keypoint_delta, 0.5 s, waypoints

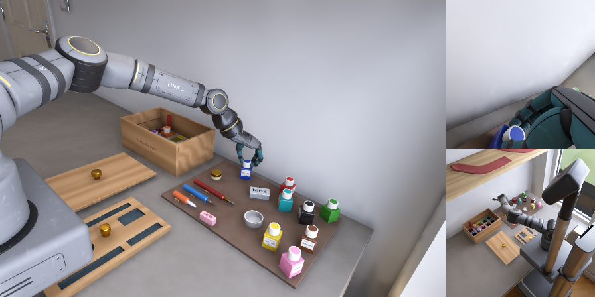R 109 408 717, 5 98 21, 97 0 -24, 17, tips 13 23 105, 18 51 106, 3 54 105. Base. Camera 472, 4 46 89, 100 -9 0

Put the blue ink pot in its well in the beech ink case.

R497450502515500495485500503t502512498i500492498m501497499 B500500500
